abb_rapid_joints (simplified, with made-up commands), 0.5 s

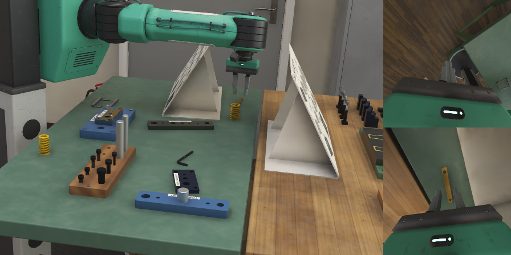R joints 91 68 -101 105 -92 80 14, 546 -408 47, 0 1 -100, -39 92 0, 29. L joints 99 59 -89 121 98 -95 46, 481 262 182, 0 0 -100, -29 -96 0, 0. Torso joints 622. Base. Camera -1072 -1442 582, 75 57 -34, 62 -78 5
T_ROB_R: MoveAbsJ [91.1,67.7,-101.2,104.8,-92.1,79.8,13.9], v10, fine, tool0;
T_ROB_R: g_MoveTo 29.3;
T_ROB_L: MoveAbsJ [99.2,58.9,-89.4,121.4,98.4,-94.5,45.7], v10, fine, tool0;
T_ROB_L: g_MoveTo 0.0;
Set_torso [621.7];
Set_base [0.0,0.0,0.0];

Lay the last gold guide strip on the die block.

T_ROB_R: MoveAbsJ [89.4,67.2,-101.6,104.3,-93.2,77.9,14.3], v20, fine, tool0;
Set_base [0.1,0.0,0.0];
